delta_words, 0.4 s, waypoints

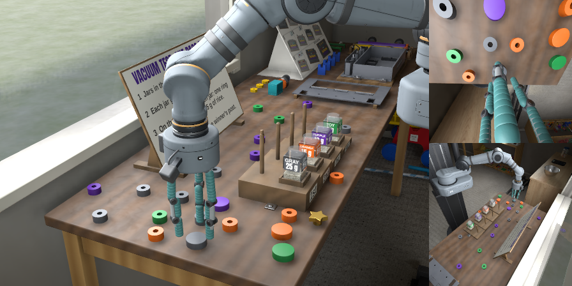R -55 545 813, 0 100 0, 94 0 33, 53. Base. Camera 590, -2 42 91, 100 4 0

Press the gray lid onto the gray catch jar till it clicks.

R left 2 down 22 away 4
